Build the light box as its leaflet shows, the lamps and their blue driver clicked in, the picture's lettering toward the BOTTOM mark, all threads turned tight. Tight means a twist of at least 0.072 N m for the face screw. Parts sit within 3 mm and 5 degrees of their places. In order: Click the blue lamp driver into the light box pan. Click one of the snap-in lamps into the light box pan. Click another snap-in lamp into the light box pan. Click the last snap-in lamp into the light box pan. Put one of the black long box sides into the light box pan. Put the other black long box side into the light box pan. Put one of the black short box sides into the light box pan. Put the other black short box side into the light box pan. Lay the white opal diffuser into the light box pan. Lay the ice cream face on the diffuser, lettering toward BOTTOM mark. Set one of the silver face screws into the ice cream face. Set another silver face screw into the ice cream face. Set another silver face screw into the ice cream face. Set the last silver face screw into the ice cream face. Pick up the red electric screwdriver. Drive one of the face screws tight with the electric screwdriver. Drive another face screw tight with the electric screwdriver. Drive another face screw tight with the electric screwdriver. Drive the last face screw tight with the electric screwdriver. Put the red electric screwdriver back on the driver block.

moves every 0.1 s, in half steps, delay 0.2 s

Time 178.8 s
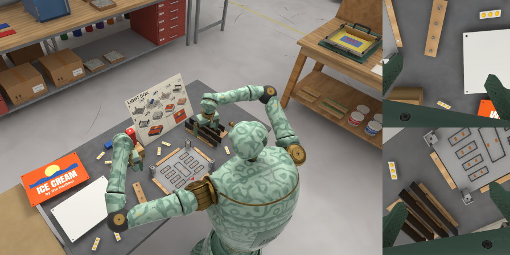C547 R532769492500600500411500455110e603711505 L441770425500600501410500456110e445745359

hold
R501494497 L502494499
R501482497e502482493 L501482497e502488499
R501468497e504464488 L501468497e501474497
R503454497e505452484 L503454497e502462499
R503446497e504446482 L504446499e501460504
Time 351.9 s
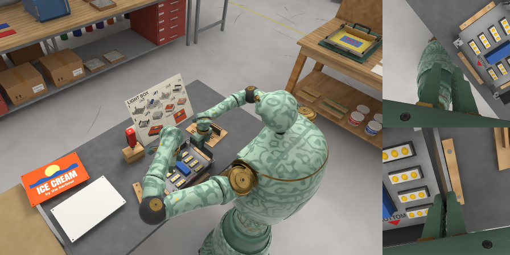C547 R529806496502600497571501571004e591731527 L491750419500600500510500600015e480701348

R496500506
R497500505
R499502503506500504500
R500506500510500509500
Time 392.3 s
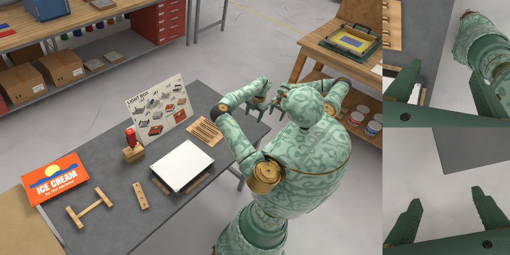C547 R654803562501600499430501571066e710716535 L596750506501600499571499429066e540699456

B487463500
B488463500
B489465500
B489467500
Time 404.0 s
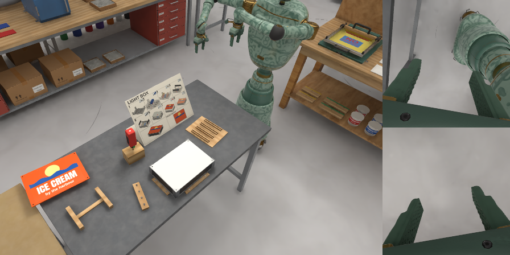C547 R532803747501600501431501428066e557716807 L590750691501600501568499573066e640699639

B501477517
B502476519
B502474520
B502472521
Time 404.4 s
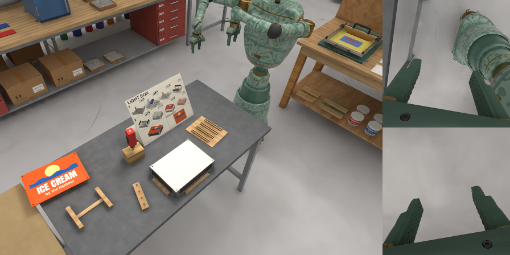C547 R524803747501600501434501425066e547716807 L585750693501600501565499576066e638699644

B502469523
B502467524
B502466525
B503465527
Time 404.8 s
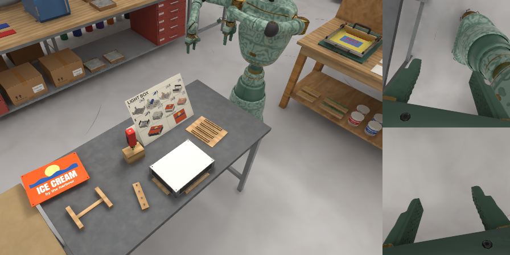C547 R513803745501600501439501420066e532716806 L577750695501600501560499580066e634699649

B503463528
B503461529
B503460530
B503458532
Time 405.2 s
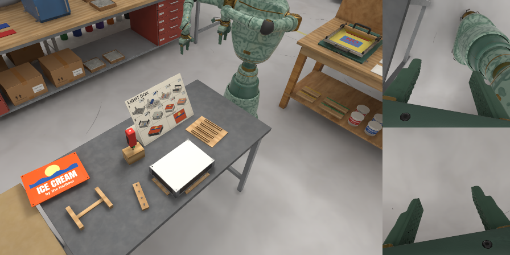C547 R500803741501600501446501416066e515716804 L568750697500600501553499585066e628699655

B504457533
B504456533
B504455534
B504453536
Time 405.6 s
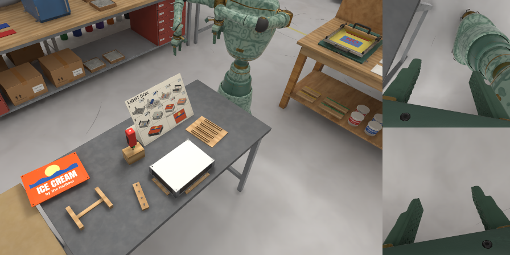C547 R485803736500600501454501411066e494716800 L557750698500600501545499589066e621699662

B504452536
B504451536
B504449538
B504449538
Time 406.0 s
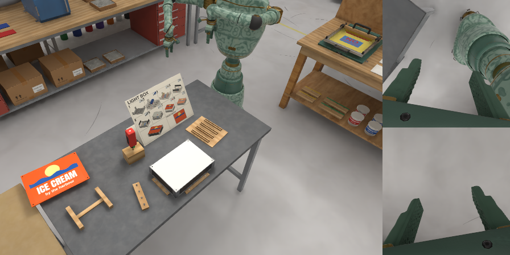C547 R469803728500600501464501407066e472716793 L544750698500600501535499594066e612699669

B504448539
B504448539
B505447540
B505447540
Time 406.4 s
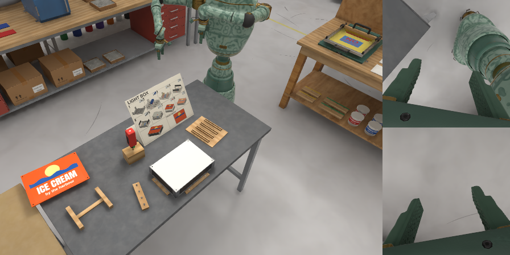C547 R451803717500600501476501403066e442716780 L529750697500600501523499597066e598699677

B505445541
B505445541
B505446541
B505446542
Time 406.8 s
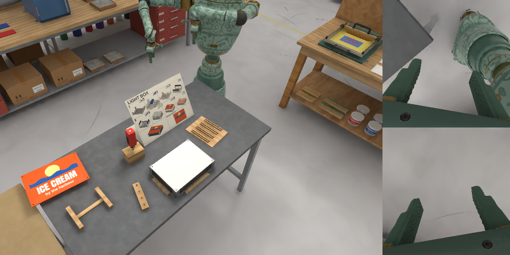C547 R437803706500600501486501401066e425716770 L517750694500600501512499599066e590699681

B504445542
B504445541
B505445541
B505445541
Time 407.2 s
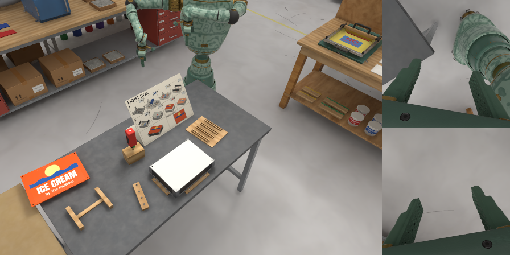C547 R423803691500600501499501400066e402716753 L504750689500600501500499600066e577699686

B505446541
B505446540
B505446541
B504447540
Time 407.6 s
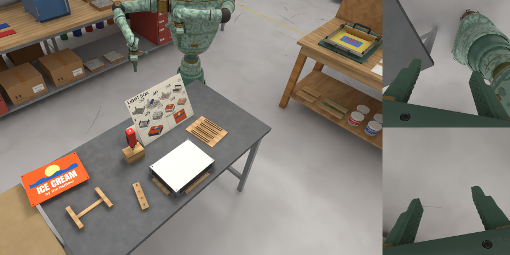C547 R409803673500600501512501401066e378716729 L489750682500600501487499599066e561699689

B504447539
B505447540
B505448539
B504450538
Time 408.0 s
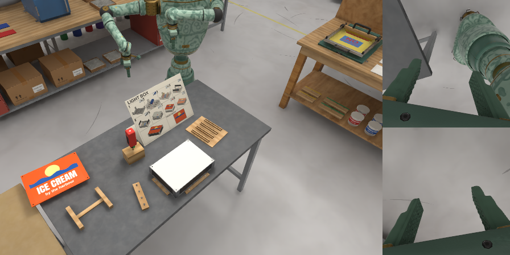C547 R400803658499600501523501403066e365716713 L479750676500600501476499597066e551699689

B504451537
B504452536
B504453536
B504453536
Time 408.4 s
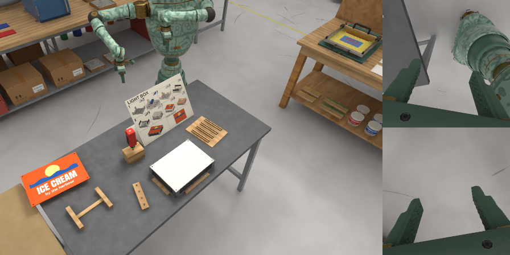C547 R391803639499600501535501406066e349716686 L467750666500600501464499593066e536699688

B504455534
B503455533
B503457531
B503459531
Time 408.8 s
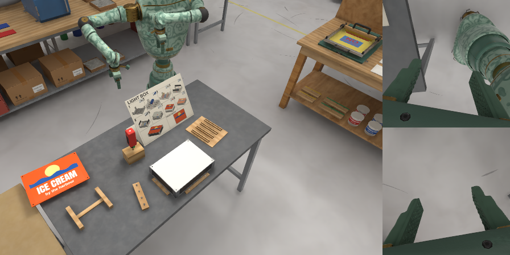C547 R387803624499600501543501410066e341716670 L460750658500600501456499590066e528699687

B503460530
B503462529
B503463528
B503465526
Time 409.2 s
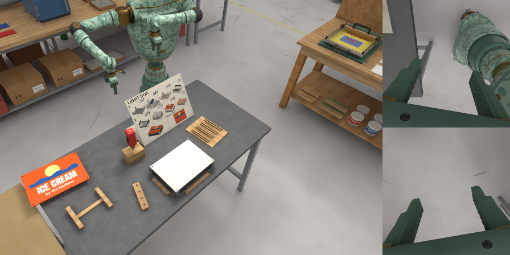C547 R384803609499600501551501414066e334716651 L453750650499600501448499585066e518699685

B503466525
B502468524
B502470523
B502472521
